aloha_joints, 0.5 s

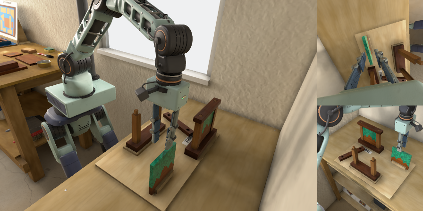R joints -13 38 -29 71 16 75 69, 609 -51 188, 0 -3 -100, -99 -12 1, 34. Torso joints 362. Camera 890 -409 565, -56 66 -51, 74 67 5
[-0.228, 0.656, -0.505, 1.242, 0.277, 1.312, 1.196, 0.25, 0.362]

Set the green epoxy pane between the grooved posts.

[-0.189, 0.695, -0.487, 1.187, 0.312, 1.331, 1.180, 0.25, 0.362]
